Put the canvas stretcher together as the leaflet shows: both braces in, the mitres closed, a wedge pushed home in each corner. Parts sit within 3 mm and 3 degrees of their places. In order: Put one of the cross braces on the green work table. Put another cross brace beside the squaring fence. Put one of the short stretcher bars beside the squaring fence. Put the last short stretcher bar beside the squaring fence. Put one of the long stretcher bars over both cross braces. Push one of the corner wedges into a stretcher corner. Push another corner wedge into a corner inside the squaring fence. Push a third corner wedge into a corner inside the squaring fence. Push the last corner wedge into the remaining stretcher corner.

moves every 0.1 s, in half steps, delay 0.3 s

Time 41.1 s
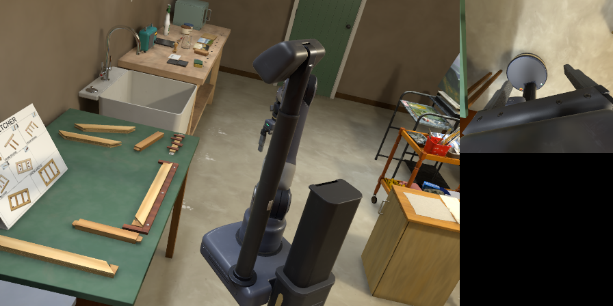C527 R580688636500600500584500555110e572594558

hold
B503499503
B510495512
B519490524
B529485536
B538481547
B546478556
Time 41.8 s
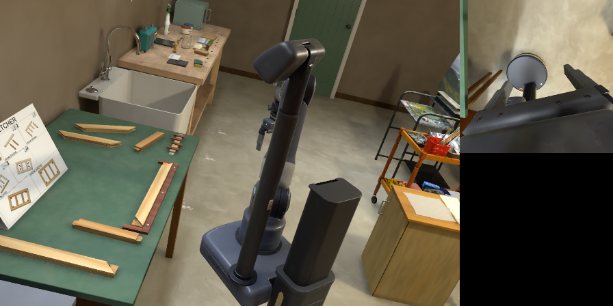C527 R576687640500600500582500558110e571594563

R499500502 B552476564
B556474569
B560473573
B560473573
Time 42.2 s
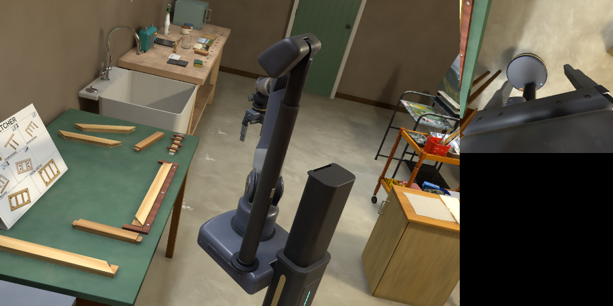C527 R553687659500600500571500570110e561594582

B561473575
B558474572
B555475568
B549477560
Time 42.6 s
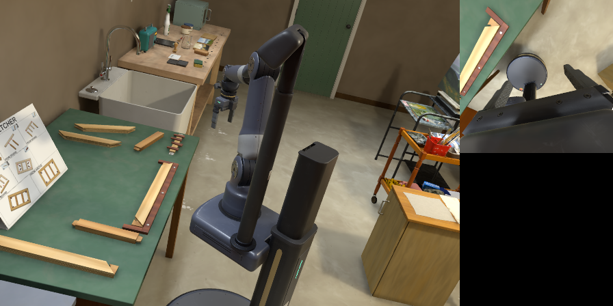C527 R518688679500600500554500584110e542594605

B542480551
B533483541
B524488530
B515493519
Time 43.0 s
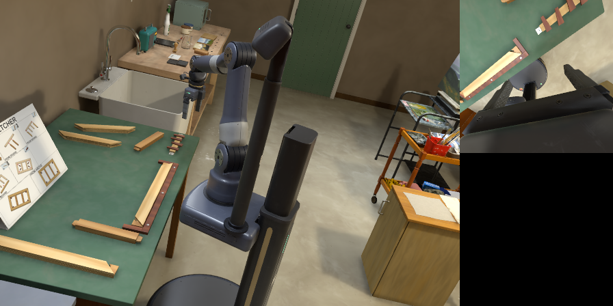C527 R489688688500600500539500592110e527594617

hold
B501499502
B500499501
B502498503
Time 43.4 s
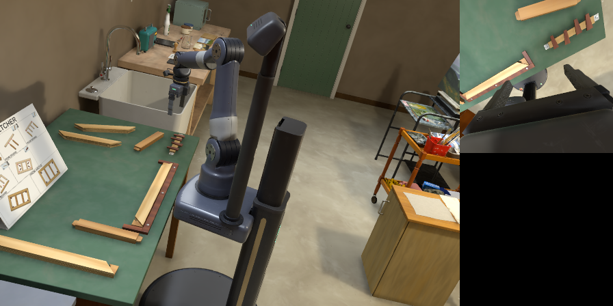C527 R474688690500600500531500595110e516594624

B504498504
B505498505
B505498506
B505497507
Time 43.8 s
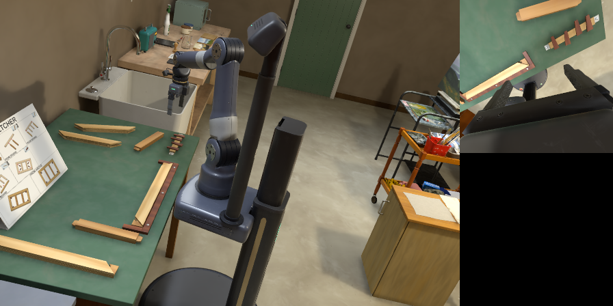C527 R474687690500600500531500595110e516594625

B506496508
B507496509
B508496510
B508496510
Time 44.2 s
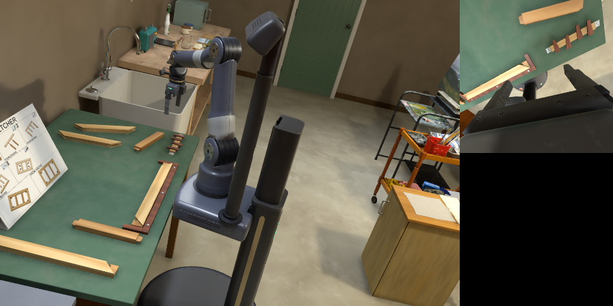C527 R469687690500600500529500596110e513594626

B509496510
B509495511
B509495512
B509495512
